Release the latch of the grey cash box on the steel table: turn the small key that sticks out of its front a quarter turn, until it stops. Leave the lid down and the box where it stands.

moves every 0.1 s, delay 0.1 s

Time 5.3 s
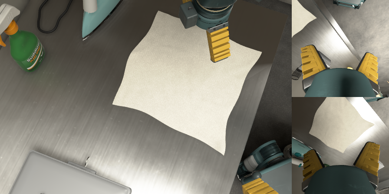C571 R528656343500600500538500407087e607579347 L548653252500600500538500407087e624581222

hold
R497501498499499501500
R493503495498497502500
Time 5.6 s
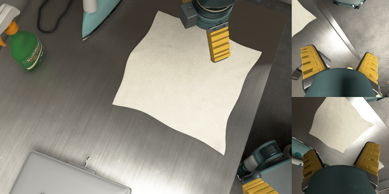C571 R528656343500600500538500407087e607579347 L548653252500600500538500407087e624581222

R485507489495494505500
R475512483492491508500
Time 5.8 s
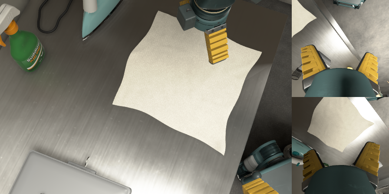C571 R526657342498600498540499409087e607579347 L548653252500600500538500407087e624581222

R467517478490489510500
R463520476489487510500
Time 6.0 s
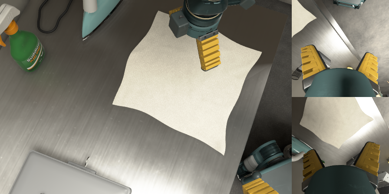C571 R520660338492599491547496412087e604580347 L548653252500600500538500407087e624581222

R461522475489487510500
R459524474489487511500
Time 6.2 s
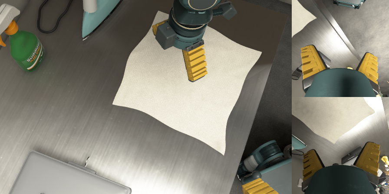C571 R512664333487598483555493417087e598582347 L548653252500600500538500407087e624581222

R458526473489487512500
R458527473489487512500
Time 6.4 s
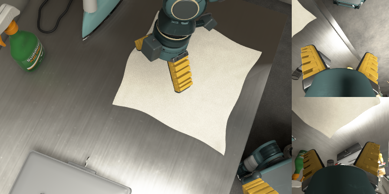C571 R504669327482595474563491423087e591585347 L548653252500600500538500407087e624581222

R458528473489487511500
R459528473489487511500
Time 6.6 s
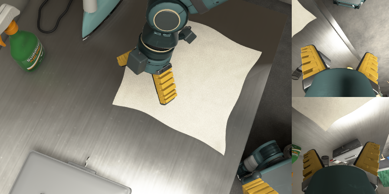C571 R495674322477591465571491430087e583590348 L548653252500600500538500407087e624581222

R459530472488487511500
R461530472488487512500
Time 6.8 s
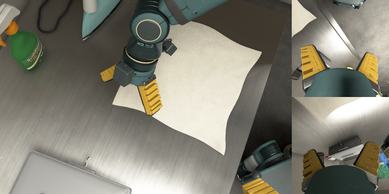C571 R487680316475586456578491438087e575596349 L548653252500600500538500407087e624581222

R463530472488487512500
R466529472489487511500
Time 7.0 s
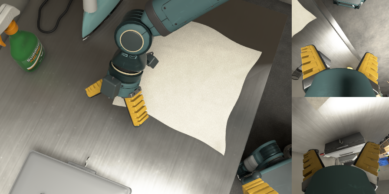C571 R479686310473580447584492446087e567605351 L548653252500600500538500407087e624581222

R471528472489488511500
R477525475490489510500
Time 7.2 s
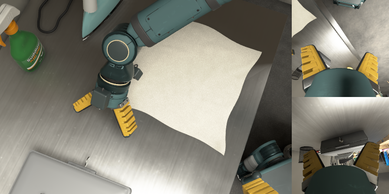C571 R472692305473574438589495454087e560615353 L548653252500600500538500407087e624581222

R485519481492492508500
R491513487495495505500
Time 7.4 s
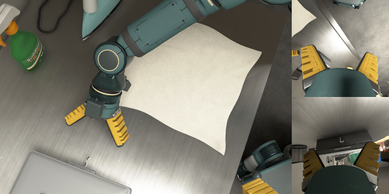C571 R468697300473567431592498461087e555624354 L548653252500600500538500407087e624581222

R496507492
R499503496499499501500
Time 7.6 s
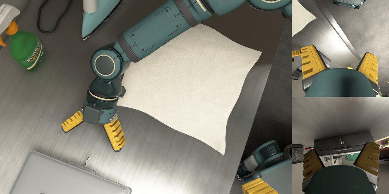C571 R467700298473565429593499464087e553630354 L548653252500600500538500407087e624581222

R500500499
hold
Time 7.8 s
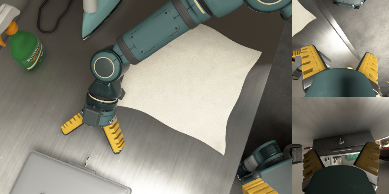C571 R467700297473564428593500464087e552631354 L548653252500600500538500407087e624581222

hold
hold
R498504495500500500460
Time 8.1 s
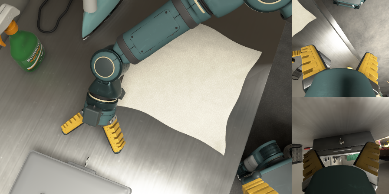C571 R467700297473564428593500464087e552631354 L548653252500600500538500407087e624581222

R497508491500500500460
R496512486500500500460
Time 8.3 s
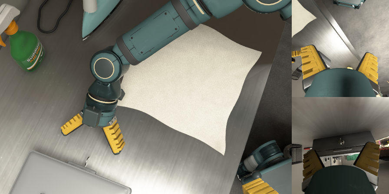C571 R466701296473564428593500465087e552631354 L548653252500600500538500407087e624581222

R495514485
R495513485
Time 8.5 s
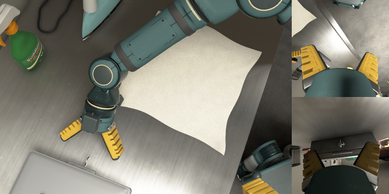C571 R465703293473564428593500465082e550633352 L548653252500600500538500407087e624581222

R495511488500500500460
R497508491500500500467
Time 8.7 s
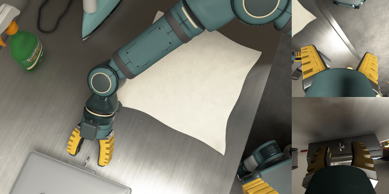C571 R464706290473564428594500465049e549636351 L548653252500600500538500407087e624581222

R498505494
R499502497
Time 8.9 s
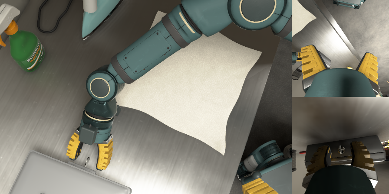C571 R464708288473564428594500465049e547637349 L548653252500600500538500407087e624581222

hold
hold
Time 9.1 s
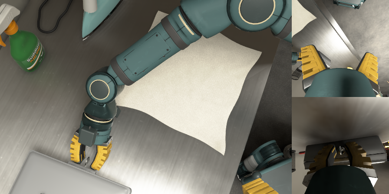C571 R463708288473564428594500465020e547638349 L548653252500600500538500407087e624581222

R500500500500500500481
hold
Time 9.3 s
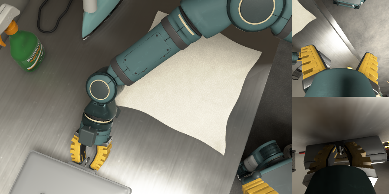C571 R463708288473564428594500465015e547638349 L548653252500600500538500407087e624581222

hold
hold
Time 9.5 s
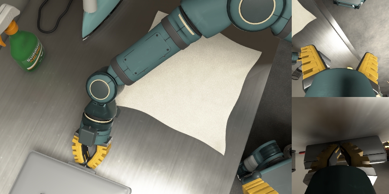C571 R463708288473564428594500465001e547638349 L548653252500600500538500407087e624581222

hold
hold
R500500499499502497500
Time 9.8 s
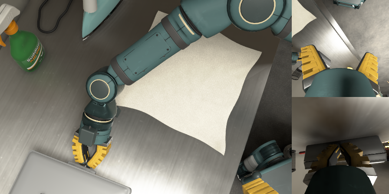C571 R463708288473564428594500465000e547638349 L548653252500600500538500407087e624581222

R500500499497503493500
R500500499496505487500
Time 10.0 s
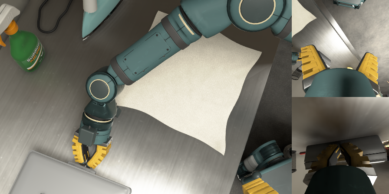C571 R463708288474564428593497463000e547638349 L548653252500600500538500407087e624581222

R500500499495506483500
R500501499495507481500
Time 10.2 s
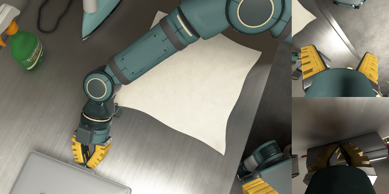C571 R463708288477564427591487460000e547638347 L548653252500600500538500407087e624581222

R499501499495507481500
R499501500495506481500
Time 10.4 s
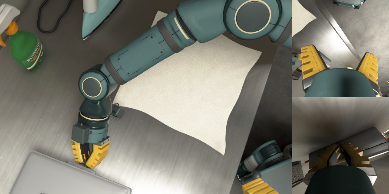C571 R464708288483564425586473457001e546639345 L548653252500600500538500407087e624581222

R500501500495505481500
R500501499495505481500
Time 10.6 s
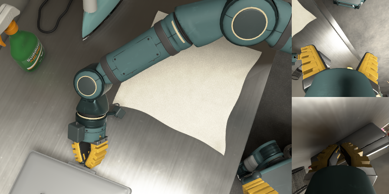C571 R464708288488563424581461455001e544641343 L548653252500600500538500407087e624581222

R500501499494506481500
R499501499492507482500
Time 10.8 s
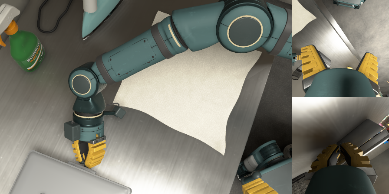C571 R464708288494562422573449455001e543644341 L548653252500600500538500407087e624581222

R499501499491508482500
R499501500492509483500
